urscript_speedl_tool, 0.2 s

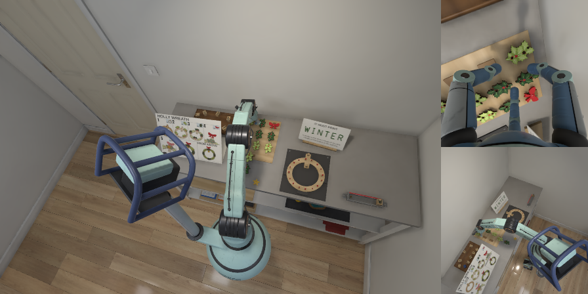R -29 1327 894, 3 96 26, 91 -13 39, 52, tips 0 -34 146, 29 17 147, -30 17 147. Base. Camera 2266, -15 87 47, 99 17 0

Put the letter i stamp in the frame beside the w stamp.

speedl(in_tool([0.161, -0.056, 0.065, 0.04, 0.09, -0.29]), a=5)
rq_move(162)
set_thumb([0.000, 0.000, 0.000])
set_index([0.000, 0.000, 0.000])
set_middle([0.000, 0.000, 0.000])
set_base([0.000, 0.000, 0.00])
